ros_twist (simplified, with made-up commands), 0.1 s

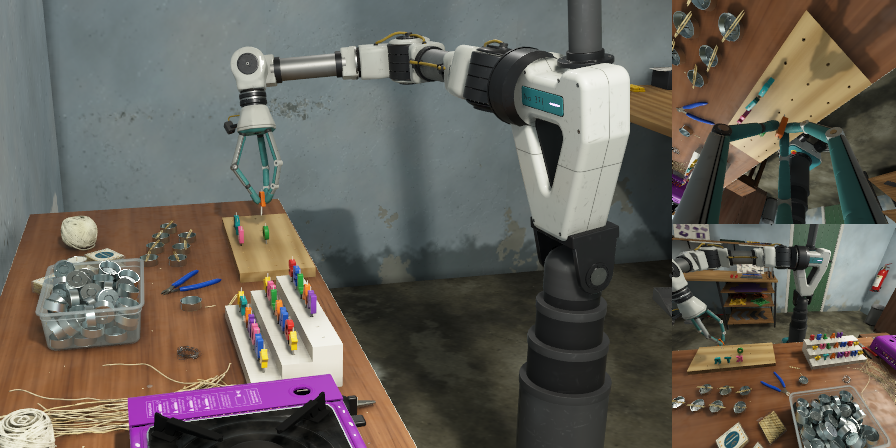R 398 -583 98, 1 34 -94, -100 -5 -3, 4, tips 0 -14 199, 4 3 199, -5 3 199. Base. Camera 894 1190 647, -33 -89 -31, -94 35 0

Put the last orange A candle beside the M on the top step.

twist: {linear: {x: 0.024, y: 0.198, z: 0.132}, angular: {x: -0.01, y: 0.00, z: 1.03}}
gripper: {position: 0.001}
thumb: {thumb_x: 0.000, thumb_y: 0.000, thumb_z: 0.000}
index: {index_x: 0.000, index_y: 0.000, index_z: 0.000}
middle: {middle_x: 0.000, middle_y: 0.000, middle_z: 0.000}
cmd_vel: {linear: {x: 0.000, y: 0.000}, angular: {z: 0.00}}
